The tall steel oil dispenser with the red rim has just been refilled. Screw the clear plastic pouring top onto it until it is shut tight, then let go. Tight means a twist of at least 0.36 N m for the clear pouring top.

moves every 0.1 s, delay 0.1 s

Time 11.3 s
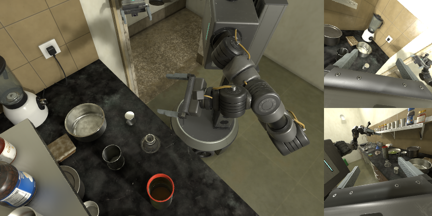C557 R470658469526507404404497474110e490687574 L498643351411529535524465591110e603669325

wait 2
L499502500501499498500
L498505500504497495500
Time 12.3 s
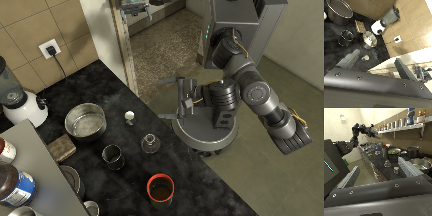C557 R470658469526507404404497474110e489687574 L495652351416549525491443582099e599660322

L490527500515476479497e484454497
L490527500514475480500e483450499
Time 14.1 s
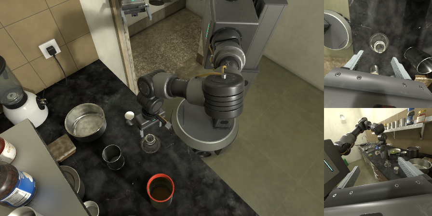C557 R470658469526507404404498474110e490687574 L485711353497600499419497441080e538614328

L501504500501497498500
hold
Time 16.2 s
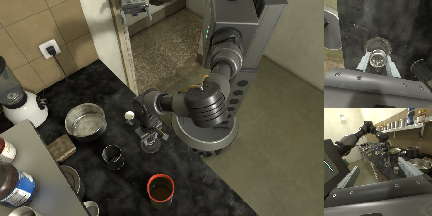C557 R470658469526507404404497474110e490687574 L484730350500600500422500437043e528623327

L501478498499496500500
L502466493500489500500
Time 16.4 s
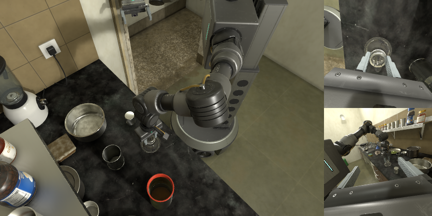C557 R470658469526507404404498474110e490687574 L484727350500600500423500436043e529623327

L503456487500481500500
L505450479500470500500
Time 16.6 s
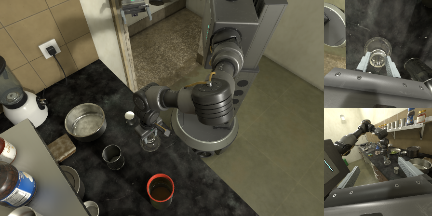C557 R470658470526507404404497474110e490687574 L484720348499600500429500430043e532620327

L506447472500461499500
L507445468500454499500e526471508
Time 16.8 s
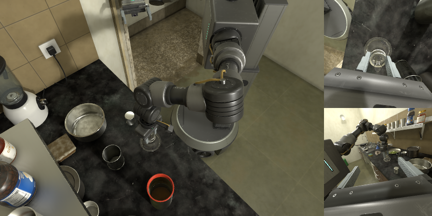C557 R470658469526507404404497474110e490687574 L485710344499600500446500416043e538617326

L507444465500450499500e523459517
L508446464499449499500e519458521
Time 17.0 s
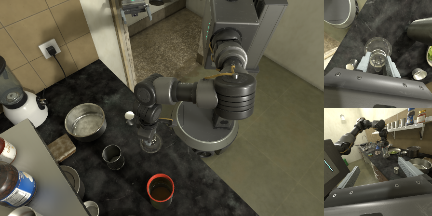C557 R470658469526507404404497474110e490687574 L486699337500600501475501403043e544612327

L509450463499450499500e514465520
L509459459499451500500e509474516
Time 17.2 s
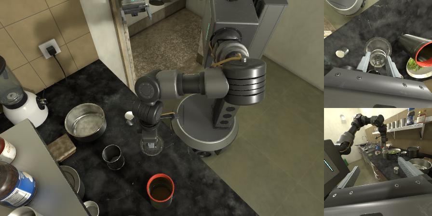C557 R470658470526507404404497474110e489687574 L488688330500600500510500401043e548604331

L509470455500453500500e504481513
L510483451500455500500e499493505
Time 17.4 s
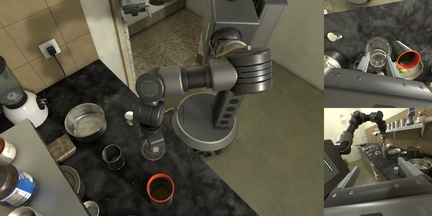C557 R470658470526507404404497474110e490687574 L490680322500600500543500410043e550598335

L511491448500456500500
L511498448499458500500
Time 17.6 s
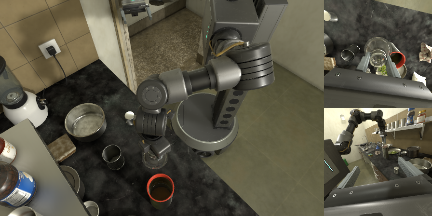C557 R470658469526507404404497474110e490687574 L492677312500600501568501427043e550596336

L510501451499462500500e486507498
L509501459499469499500e485505500
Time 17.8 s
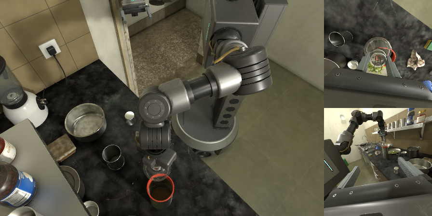C557 R470658469526507404404497474110e490687574 L494677302499600501586501449043e549598335

L506500469499476500500e486505499
L504500481499485500500
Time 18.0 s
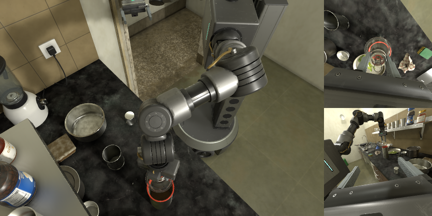C557 R470658469526507404404497474110e490687574 L496677294500600500595500468043e545599335

L502501490500492500500
L501500496500497500500
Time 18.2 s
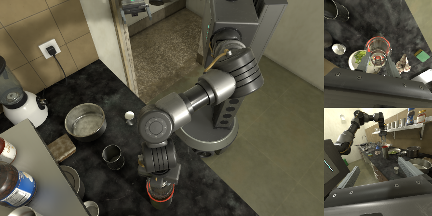C557 R470658469526507404404497474110e490687574 L496677291500600500597500477043e544600334

hold
hold
